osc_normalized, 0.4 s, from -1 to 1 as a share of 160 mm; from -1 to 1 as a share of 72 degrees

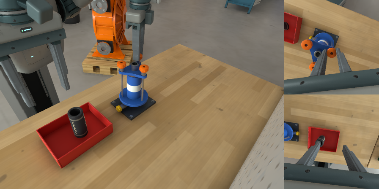R 481 -278 265, 0 0 -100, -33 -94 0, 74. L 546 68 212, 0 0 -100, -14 99 0, 30. Camera 797 -474 541, -28 69 -66, 91 42 5

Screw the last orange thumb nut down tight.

[0.000, -0.001, 0.000, 0.000, 0.000, 0.000, -0.15, 0.006, 0.002, -0.002, 0.000, -0.002, -0.698, 1.00]
